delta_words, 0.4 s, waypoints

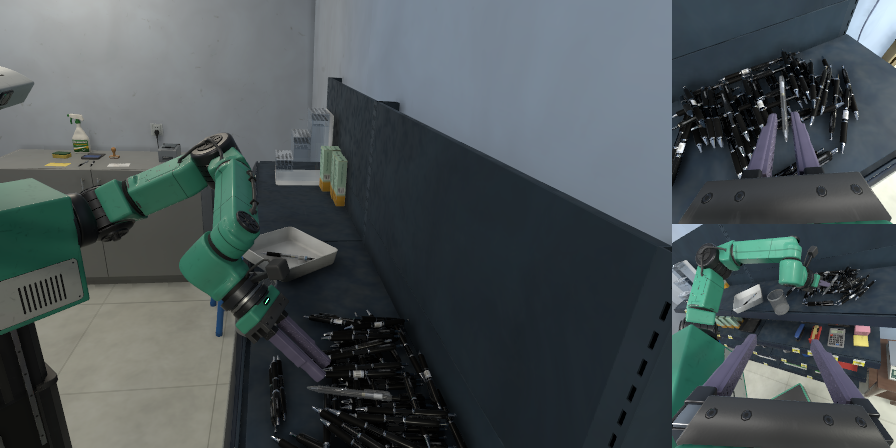R -415 260 428, 65 50 58, 42 39 -82, 80. L -2 447 522, 74 65 -18, -24 0 -97, 20. Camera 511, 2 38 93, 100 -5 0

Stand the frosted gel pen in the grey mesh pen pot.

R right 1 L right 28 down 33 near 8 cw 1
